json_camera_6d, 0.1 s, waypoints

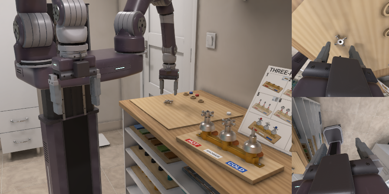R -173 19 745, 1 96 29, -77 19 -61, 94. L 120 -26 1547, 0 96 28, 96 8 -28, 62. Base. Camera 491, -1 -96 -29
{"right": {"position": [-0.173, 0.019, 0.745], "rotation": [0.641, 0.217, -0.736, -0.767, 0.188, -0.613], "gripper": 0.094}, "left": {"position": [0.120, -0.026, 1.547], "rotation": [0.289, -0.266, 0.919, 0.957, 0.080, -0.278], "gripper": 0.062}, "base": [0.000, 0.000, 0.000]}

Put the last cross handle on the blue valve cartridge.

{"right": {"position": [-0.173, 0.019, 0.745], "rotation": [0.641, 0.217, -0.736, -0.767, 0.189, -0.613], "gripper": 0.094}, "left": {"position": [0.120, -0.024, 1.548], "rotation": [0.289, -0.267, 0.919, 0.957, 0.079, -0.278], "gripper": 0.062}, "base": [0.001, 0.000, 0.000]}
